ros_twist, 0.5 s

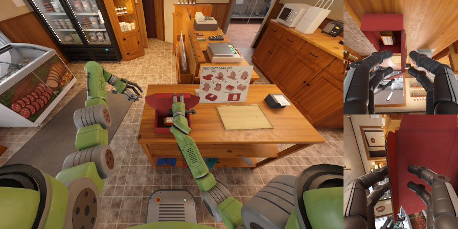R 617 -35 1105, 98 1 -21, -21 -1 -98, 29, tips 18 -25 146, 18 20 146, -18 20 146, -18 -25 146. L 663 214 1100, 3 -72 -69, 100 0 4, 30, tips 18 23 147, 18 -23 147, -18 -23 147, -18 23 147. Base. Head 0 52. Camera 109 1 1601, 62 0 -79, 0 -100 0

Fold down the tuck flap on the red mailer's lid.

right_twist: {linear: {x: 0.000, y: 0.000, z: 0.000}, angular: {x: 0.00, y: 0.00, z: 0.00}}
right_gripper: {position: 0.030}
right_thumb: {thumb_x: 0.000, thumb_y: -0.004, thumb_z: 0.003}
right_index: {index_x: 0.000, index_y: 0.024, index_z: 0.005}
right_middle: {middle_x: 0.000, middle_y: 0.024, middle_z: 0.005}
right_ring: {ring_x: 0.000, ring_y: -0.019, ring_z: 0.006}
left_twist: {linear: {x: 0.000, y: 0.000, z: 0.000}, angular: {x: 0.00, y: 0.00, z: 0.00}}
left_gripper: {position: 0.030}
left_thumb: {thumb_x: 0.000, thumb_y: 0.000, thumb_z: 0.000}
left_index: {index_x: 0.000, index_y: 0.000, index_z: 0.000}
left_middle: {middle_x: 0.000, middle_y: 0.000, middle_z: 0.000}
left_ring: {ring_x: 0.000, ring_y: 0.000, ring_z: 0.000}
cmd_vel: {linear: {x: 0.000, y: 0.000}, angular: {z: 0.000}}
head: {pan: 0.00, tilt: 0.00}
